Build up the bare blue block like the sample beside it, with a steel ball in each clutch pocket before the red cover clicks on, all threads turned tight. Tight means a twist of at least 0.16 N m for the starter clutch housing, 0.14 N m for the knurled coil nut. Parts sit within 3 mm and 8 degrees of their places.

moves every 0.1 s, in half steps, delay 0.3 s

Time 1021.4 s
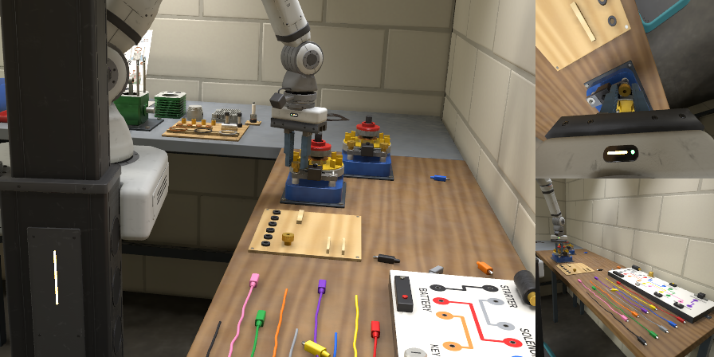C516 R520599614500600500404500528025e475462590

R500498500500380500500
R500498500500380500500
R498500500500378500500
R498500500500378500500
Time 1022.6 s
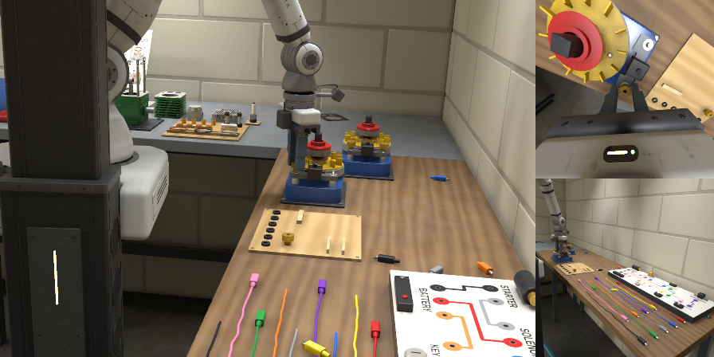C516 R519599614500600500560500420025e475462590

R500500500500378500500
R500500500500380500500
R500500500500380500500
R500498500500380500500
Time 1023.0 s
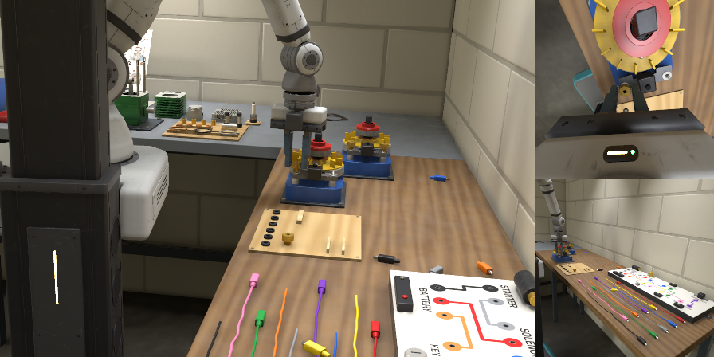C516 R519599614500600500600500490025e475462590

R500498500500380500500
R500500500500380498500
R500500500500378498500
R500500500500378500500
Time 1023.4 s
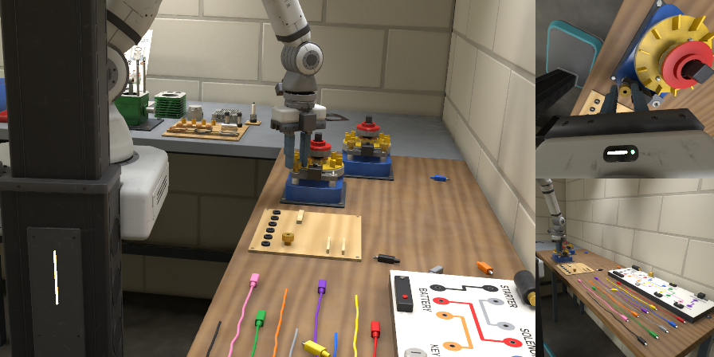C516 R519599614500600500574500567025e475462590

R500500500500382500500
R500500500500418500500
R500500500500462500500
hold
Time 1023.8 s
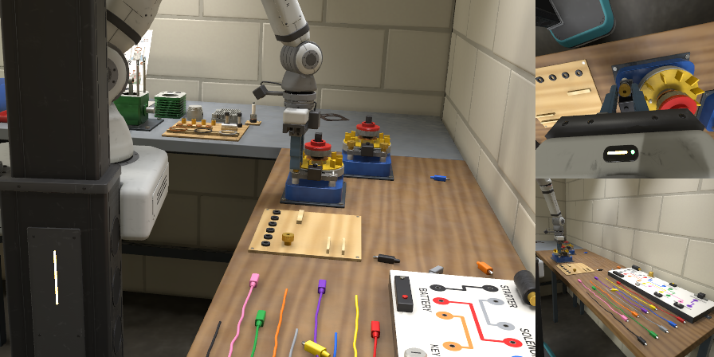C516 R520599614500600500500500600025e475462590

hold
hold
R500500500500500500475
hold
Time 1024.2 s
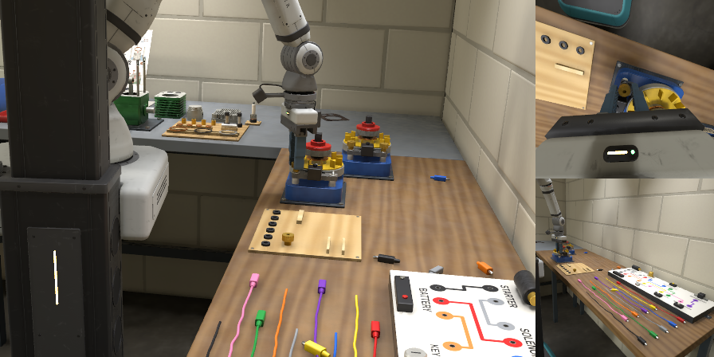C516 R520599614500600501474500596025e475462590

hold
hold
R500498500500518500500
R500498500500560500500
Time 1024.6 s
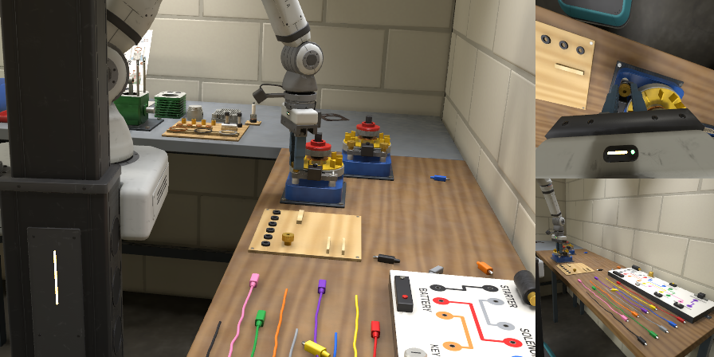C516 R520599614500600500474500596020e475462590

R500500500500600500500
R500498500500618500500
R500498500500620500500
R500498500500620500500
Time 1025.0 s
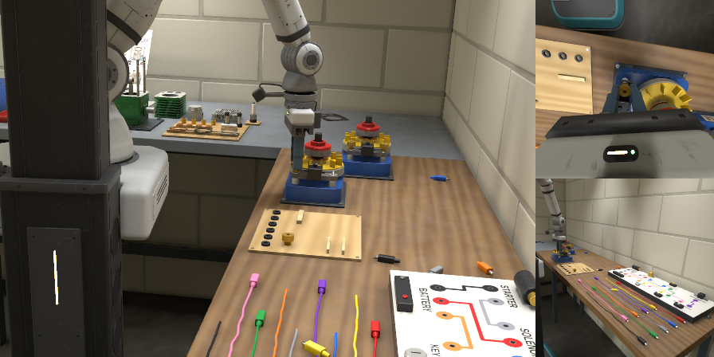C516 R520599614500600500509500600020e475462590

R500500500500620500500
R500500500500620500500
R500500500500620500500
R500498500500622500500
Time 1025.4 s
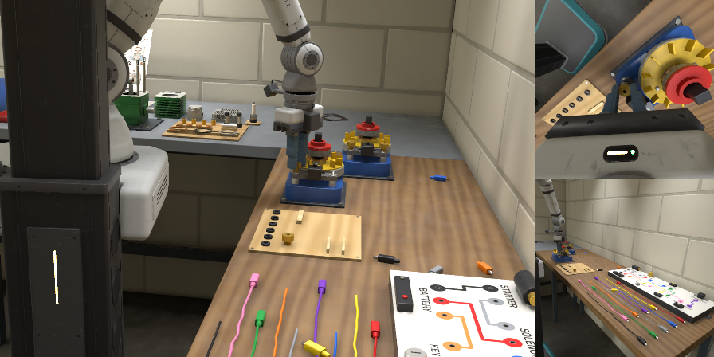C516 R520599614500600500580500560020e475462590

R500498500500622500500
R500498500500620500500
R500500500500620500500
R500500500500620500500
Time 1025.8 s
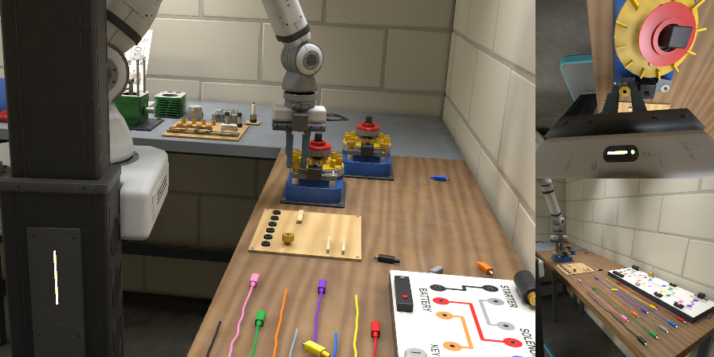C516 R520599614500600500598500481020e475462590

R500500500500622500500
R500498500500622500500
R500498500500620500500
R500498500500620500500
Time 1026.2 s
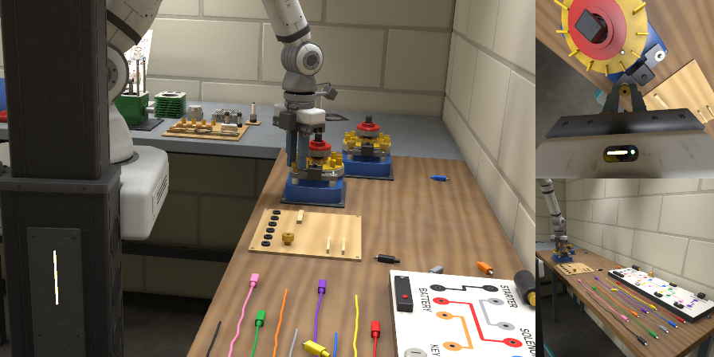C516 R520599614500600500553500415020e475462590

R500500500500620500500
R500500500500622500500
R500500500500622500500
R500498500500620500500
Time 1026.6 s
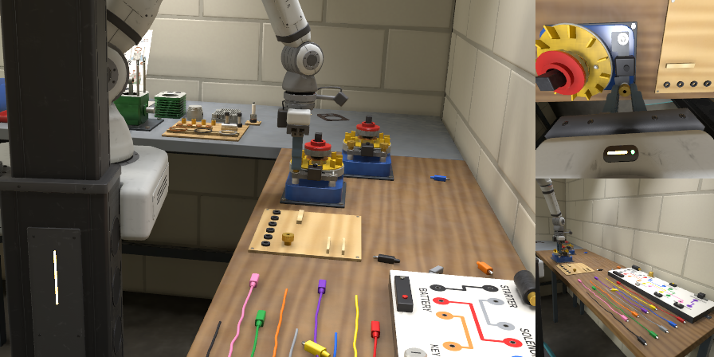C516 R520599614500600500473500404020e475462590

R500498500500620500500
R500498500500620500500
R500500500500620500500
R500500500500620500500
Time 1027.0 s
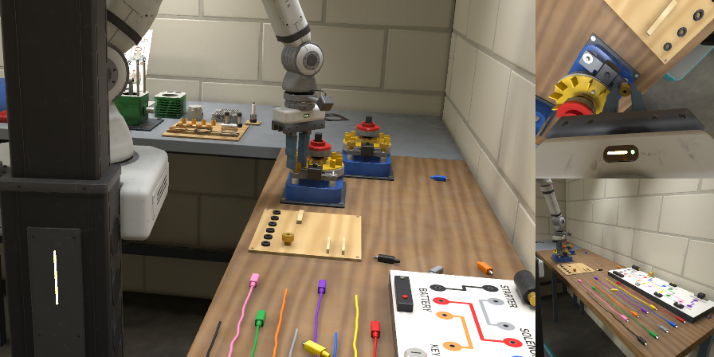C516 R520599614500600500410500456020e475462590

R500500500500622500500
R500498500500622500500
R500498500500604500500
R500498500500560500500
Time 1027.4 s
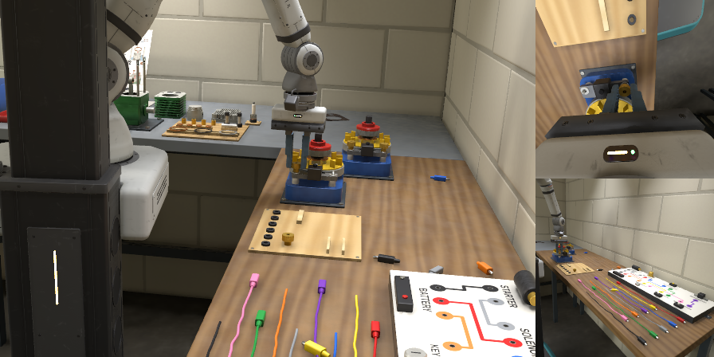C516 R520599614500600501407500536020e475462590

R500498500500522500500
hold
hold
hold
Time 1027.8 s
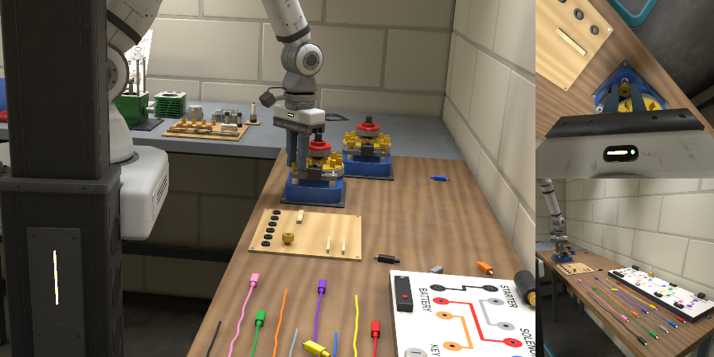C516 R520599614500600501434500575020e475462590

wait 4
R500496500500500500510
R500496500500500500505
hold
hold
hold
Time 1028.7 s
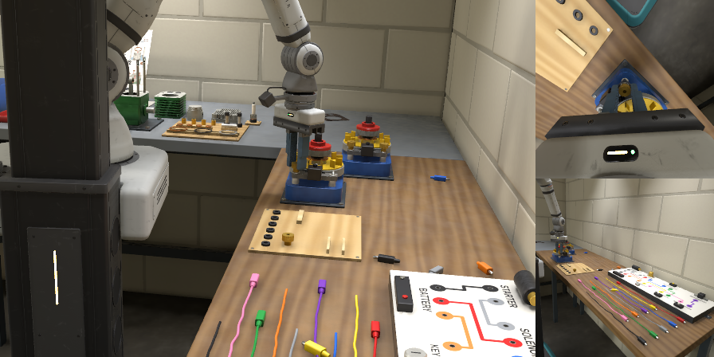C516 R520599614500600501434500575030e475462590

hold
R500500500500482500500
R500500500500440500500
R500500500500400500500
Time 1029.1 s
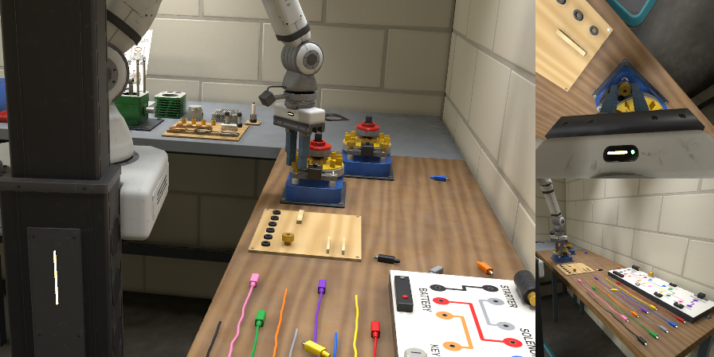C516 R520599614500600501434500575025e475462590

R500500500500382500500
R500500500500380500500
R500500500500380500500
R500500500500380500500
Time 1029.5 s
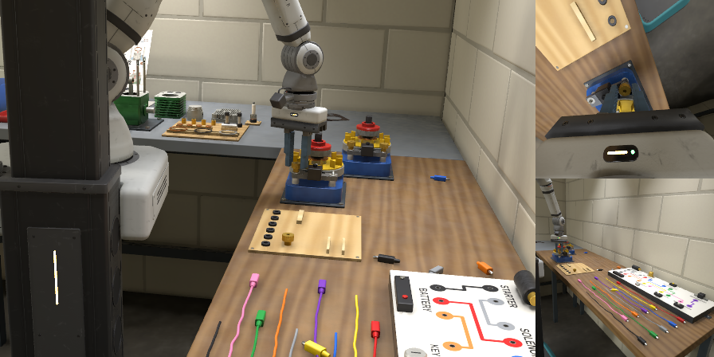C516 R520599614500600500404500528025e475462590

R500500500500380500500
R500500500500380500500
R500500500500380500500
R498500500500378500500
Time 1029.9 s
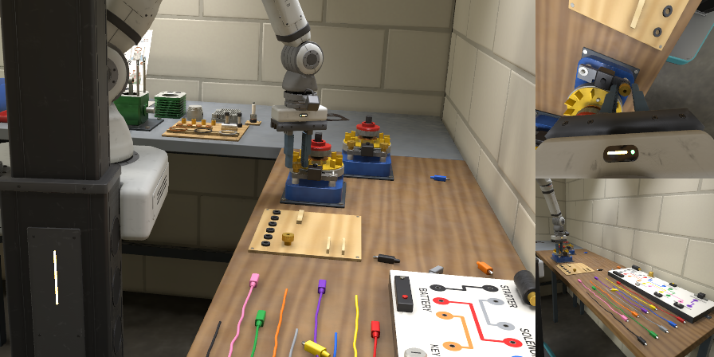C516 R520599614500600500414500448025e475462590

R500500500500378500500
R500498500500380500500
R500498500500380500500
R500500500500380500500
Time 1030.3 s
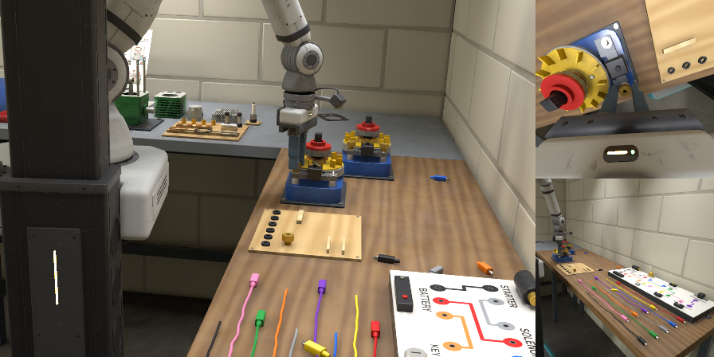C516 R520599614500600501481501402025e475462590

R500500500500380500500
R500500500500380500500
R500500500500378500500
R500500500500378500500
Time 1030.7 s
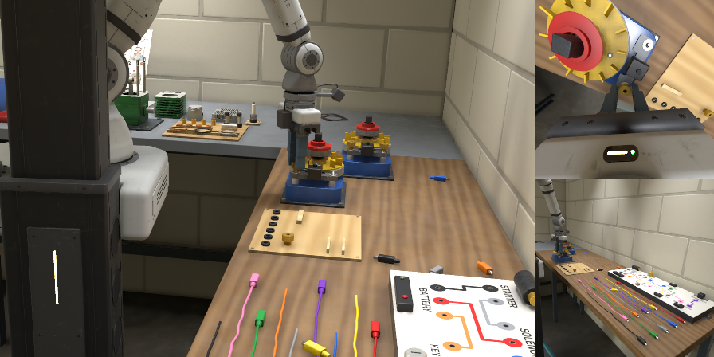C516 R520599615500600501559501420025e475462590

R500500500500380498500
R500500500500380498500
R500500500500380500500
R500500500498380500500
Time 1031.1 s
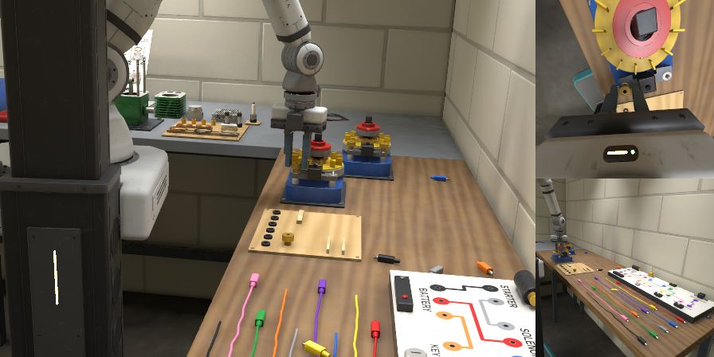C516 R520599615500600501599500490025e475462590

R500500500500380500500
R500498500500378500500
R500498498500378500500
R500500500500380500500
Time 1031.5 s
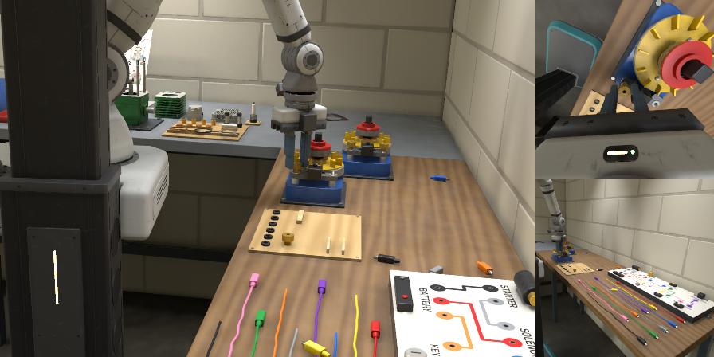C516 R520599615500600500575500567025e475462590

R500500500500380500500
R500500500500396500500
R500500500500438500500
hold
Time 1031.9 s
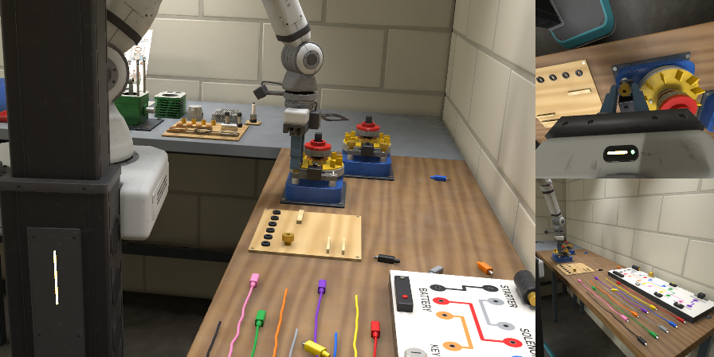C516 R520599614500600500501500600025e475462590

hold
hold
hold
hold
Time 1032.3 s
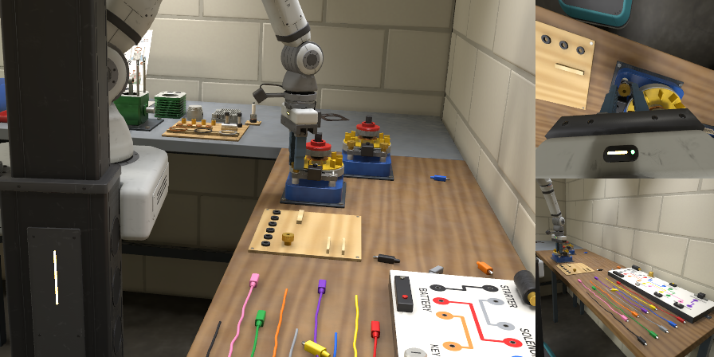C516 R520599615500600500474500597025e475462590

hold
hold
R500500500500500500475
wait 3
R500500500
hold
R500500500500516500500
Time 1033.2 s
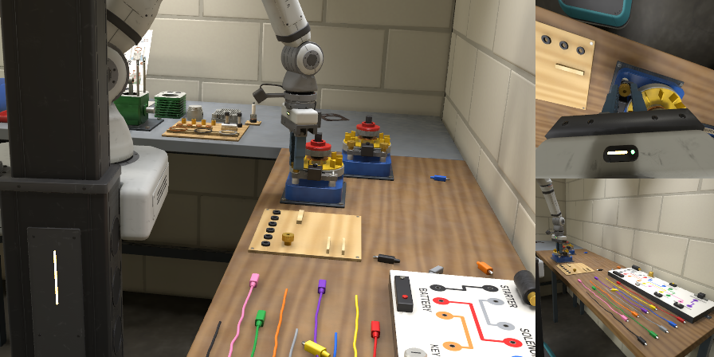C516 R520599614500600500474500597020e475462590

R500500500500558500500
R500500500500596500500
R500500500500614500500
R500500500500616498500
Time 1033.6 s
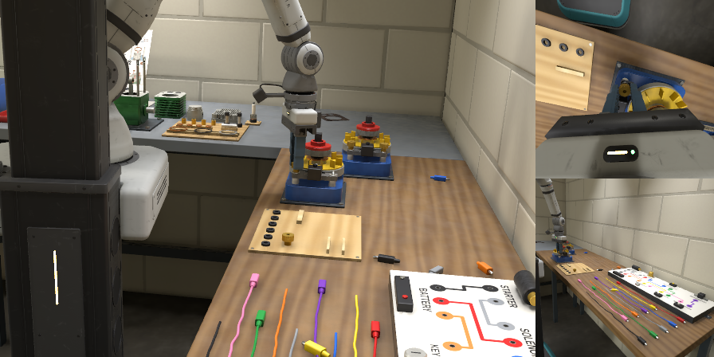C516 R520599614500600500489500599020e475462590

R500500500500616498500
R500500500500616500500
R500500500500616500500
R500500500500616500500
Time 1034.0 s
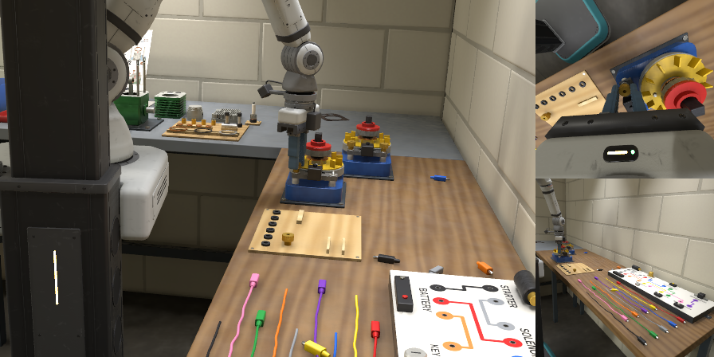C516 R520599614500600500563500578020e475462590

R500500500500616500500
R500500500500616500500
R500500500500616500500
R500500500500616500500
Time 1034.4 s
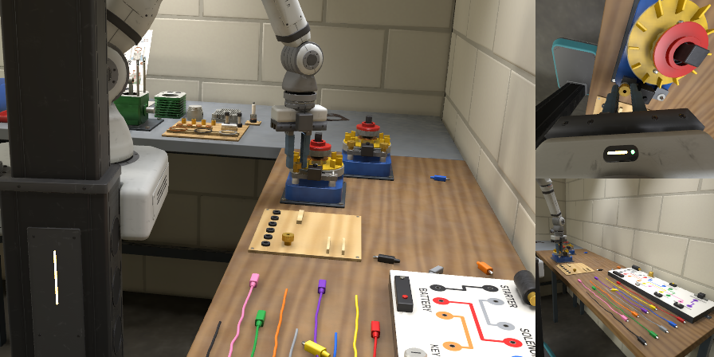C516 R520599614500600500600500509020e475462590

R500500500500616500500
R500500500500612500500
R500500500500606498500
R500500500500596498500
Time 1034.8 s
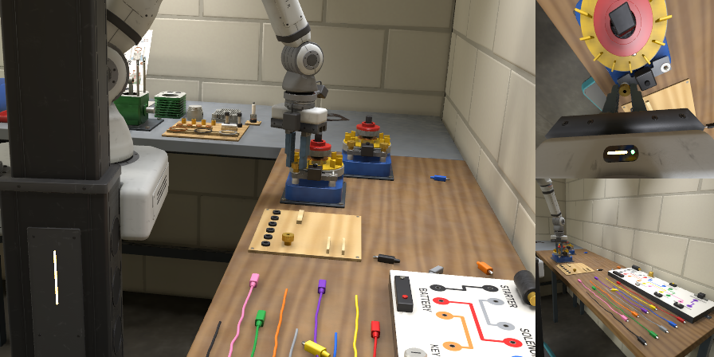C516 R520599614500600500576500435020e475462590

R500500500500584500500
R500500500500572500500
R500500500500560500500
R500500500500546500500
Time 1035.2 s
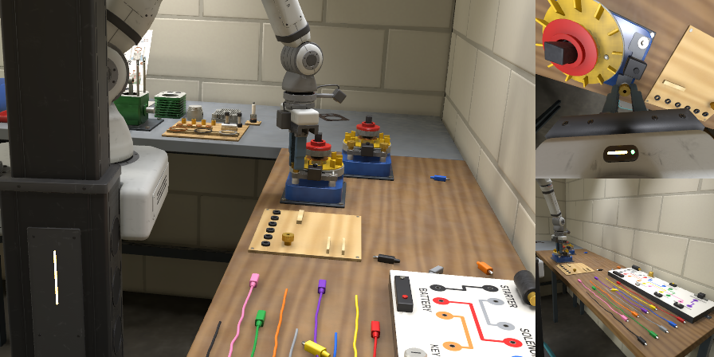C516 R520599614500600500519500402020e475462590

R500500500500534500500
R500500500500522500500
R500500500500512500500
hold
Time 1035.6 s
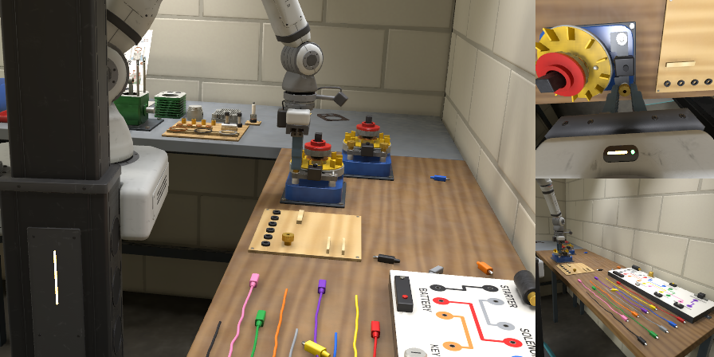C516 R520599614500600500485500401020e475462590

hold
R500500500500508500500
R500500500500514500500
R500500500500516500500
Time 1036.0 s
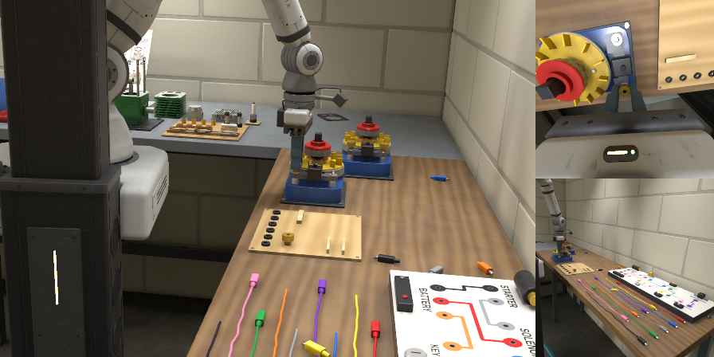C516 R520599614500600500481500402020e475462590

R500500500500514500500
R500500500500510500500
hold
hold
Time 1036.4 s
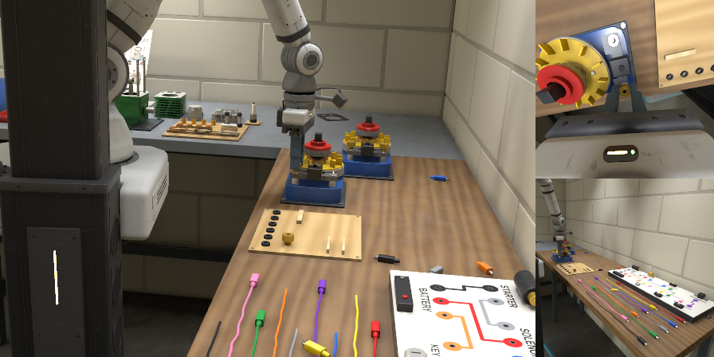C516 R520599614500600500472500404020e475462590

R500500500500500500510
R500500500500500500505
hold
hold
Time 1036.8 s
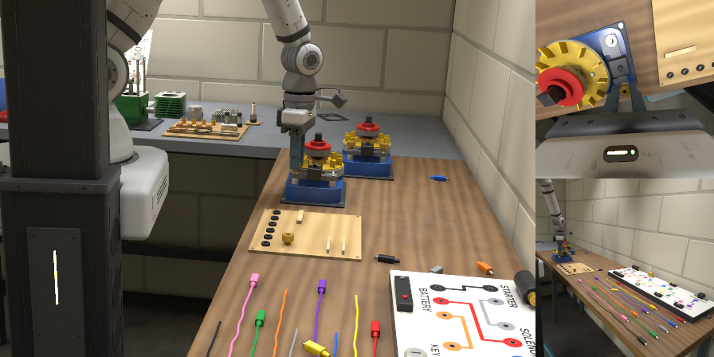C516 R520599614500600500470500405021e475462590

hold
hold
R500470500500496500504
R499442496500490500500
R496434471500482498500
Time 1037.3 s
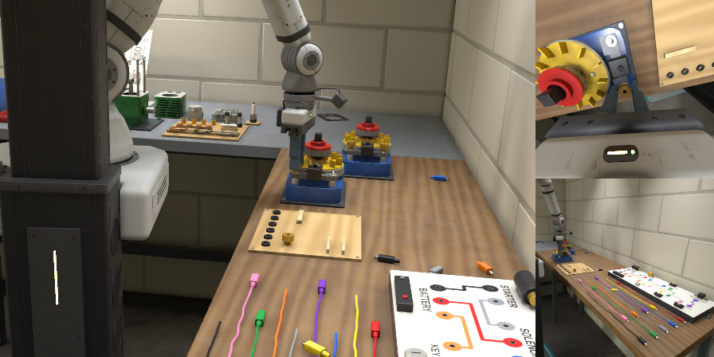C516 R520599614500600500470500405025e475462590

R495454443500478500500
R495482416500476500500
R493504400500476500500
R490518393500476500500
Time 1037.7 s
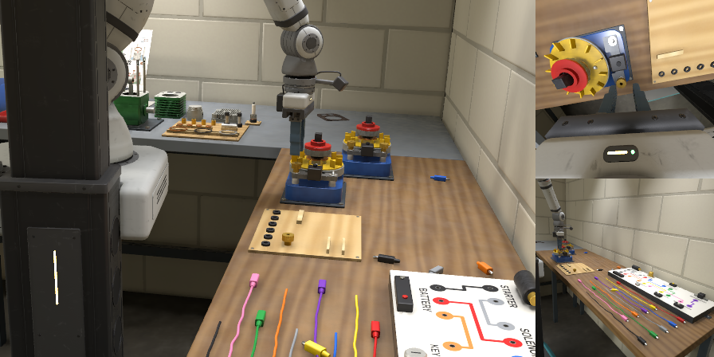C516 R519589609501600500480501402029e468456584

R490522393500478502500
R492526394498476500500
R490528393498476500500
R490530395498476500500
